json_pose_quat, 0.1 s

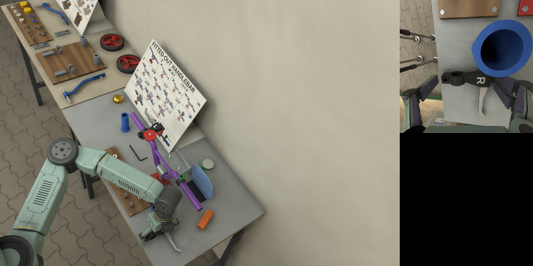R 653 -28 21, -11 3 -99, 99 1 -11, 110. Base. Camera 354 -441 1263, 44 45 -78, 82 -56 14
{"arm": {"position": [0.653, -0.028, 0.021], "rotation": [0.050, -0.704, -0.708, 0.029], "gripper": 0.110}, "base": [0.000, 0.000, 0.000]}

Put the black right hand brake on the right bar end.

{"arm": {"gripper": 0.070}}
